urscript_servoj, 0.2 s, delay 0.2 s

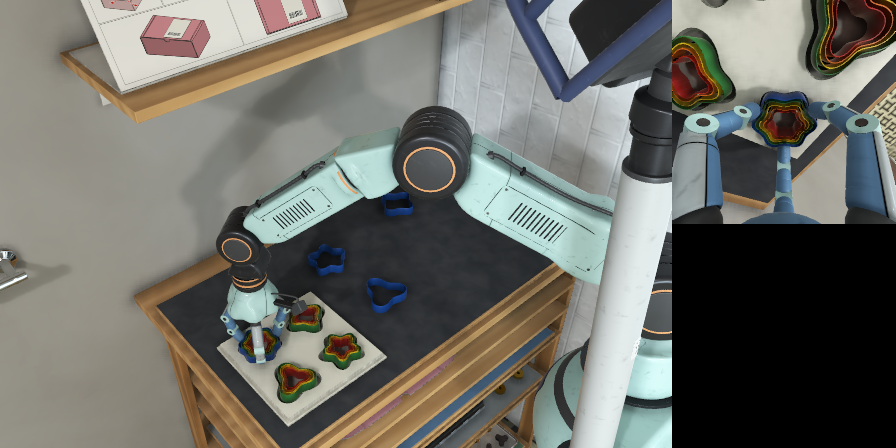R joints -37 52 73 -4 52 -50, 487 378 902, 0 0 -100, 0 100 0, 63, tips 0 -39 146, 34 20 146, -34 19 147. Torso joints 312. Base. Camera -255 777 1823, 61 -49 -62, -64 -77 -3
servoj([-0.6509, 0.9064, 1.2693, -0.0659, 0.8991, -0.8773])
rq_move(143)
set_thumb([0.000, -0.039, 0.146])
set_index([0.034, 0.020, 0.146])
set_middle([-0.034, 0.019, 0.147])
set_torso([0.312])
set_base([0.000, 0.000, 0.0000])

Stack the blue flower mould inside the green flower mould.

rq_move(129)
set_thumb([0.000, -0.043, 0.147])
set_index([0.037, 0.021, 0.147])
set_middle([-0.037, 0.021, 0.147])
